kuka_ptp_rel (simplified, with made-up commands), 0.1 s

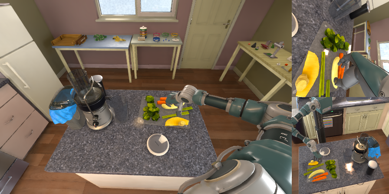R joints 14 78 -34 100 52 -43 -11, 488 -455 125, 7 -47 -88, 85 49 -20, 41, tips 15 19 124, 24 75 126, 6 74 125, -10 40 66, -21 39 60. Torso joints 914. Base. Head -28 45. Camera 124 -45 724, 62 -33 -71, -47 -88 0

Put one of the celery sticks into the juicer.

PTP_REL {A1 -0.63, A2 0.26, A3 0.45, A4 -2.31, A5 2.14, A6 1.16, A7 1.47}
GRIP(40.8)
